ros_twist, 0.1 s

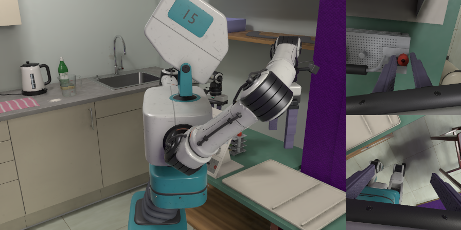R 342 -147 406, 0 0 -100, 0 -100 0, 128. L 288 709 118, 0 0 -100, -72 69 0, 31. Base. Camera -12 -1095 821, 4 94 -34, 100 -5 -2

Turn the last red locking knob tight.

right_twist: {linear: {x: 0.000, y: 0.000, z: 0.000}, angular: {x: 0.00, y: 0.00, z: 0.00}}
right_gripper: {position: 0.128}
left_twist: {linear: {x: 0.000, y: 0.000, z: 0.000}, angular: {x: 0.04, y: -0.02, z: 1.97}}
left_gripper: {position: 0.031}
cmd_vel: {linear: {x: 0.000, y: 0.000}, angular: {z: 0.00}}
